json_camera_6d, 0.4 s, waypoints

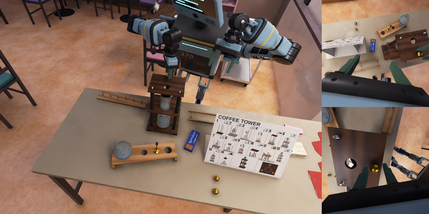R 42 -182 1001, -5 66 75, -19 -74 64, 42. L 284 -196 899, -28 86 42, -83 -43 34, 87. Base. Camera 993, 5 -67 -74
{"right": {"position": [0.042, -0.182, 1.001], "rotation": [-0.981, 0.108, -0.162, -0.188, -0.744, 0.641], "gripper": 0.042}, "left": {"position": [0.284, -0.196, 0.899], "rotation": [-0.480, 0.253, -0.840, -0.832, -0.434, 0.345], "gripper": 0.087}, "base": [0.000, 0.000, 0.000]}

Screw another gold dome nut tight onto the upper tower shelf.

{"right": {"position": [-0.005, -0.229, 1.012], "rotation": [-0.981, 0.107, -0.162, -0.187, -0.744, 0.642], "gripper": 0.042}, "left": {"position": [0.284, -0.196, 0.899], "rotation": [-0.480, 0.253, -0.840, -0.832, -0.434, 0.345], "gripper": 0.087}, "base": [0.000, 0.000, 0.000]}
